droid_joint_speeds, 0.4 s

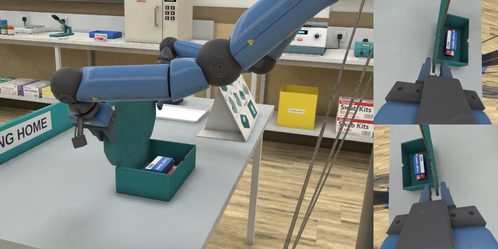R joints 14 23 76 44 -101 -88, 579 -187 181, 9 68 -73, 99 -15 -1, 26. L joints 6 40 46 41 -99 -104, 625 131 181, -12 -67 -73, -99 17 1, 26. Torso joints 771. Base. Camera 274 1101 546, 14 -94 -31, -99 -16 2

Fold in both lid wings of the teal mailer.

[-0.04, -0.01, -0.05, -0.01, 0.07, -0.01, 0.72, -0.03, 0.00, -0.07, 0.00, 0.08, -0.02, 0.72, 0.000, 0.000, 0.000, 0.000]
